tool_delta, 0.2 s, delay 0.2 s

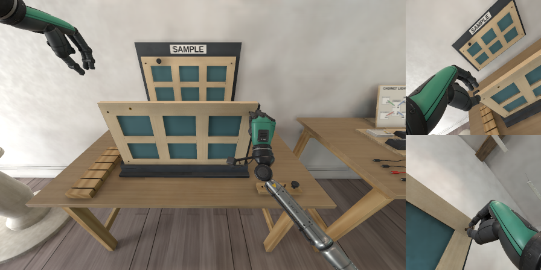R 190 231 480, 7 0 100, 0 -100 0, 0, tips 15 35 124, 16 53 126, 6 44 69, -10 41 61, -21 40 55. L -332 52 419, 0 95 30, -5 30 -95, 17, tips 15 -31 124, 24 -63 125, 6 -63 125, -10 -40 66, -21 -39 59. Base. Head 0 28. Camera 1338, 0 56 83, 100 0 0

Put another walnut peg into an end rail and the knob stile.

R501501508500500500501t502506499i501495498m500500499r500500500l500500500 L500500500500500500501t500500500i500500500m500500500r500500500l500500500 B500500500
